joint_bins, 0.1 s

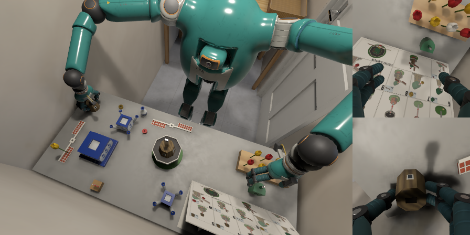R joints 62 85 -71 84 87 -73 35, 429 -540 43, -6 -16 -99, 94 -34 0, 45, tips 0 -32 146, 12 31 147, -12 30 147. L joints 125 66 -123 86 116 -61 -44, 563 304 229, 19 2 -98, -24 97 -3, 94, tips 0 56 145, 12 -55 147, -12 -55 147. Torso joints 478. Base. Camera 737 25 832, -44 -13 -89, -34 94 3

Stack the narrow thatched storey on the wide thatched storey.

128 128 128 128 128 128 128 56 128 130 127 128 127 127 128 126 127 128 128 128 128 128 128 128 192 128 128 128 128 128 128 128 128 128 128 128 128 128
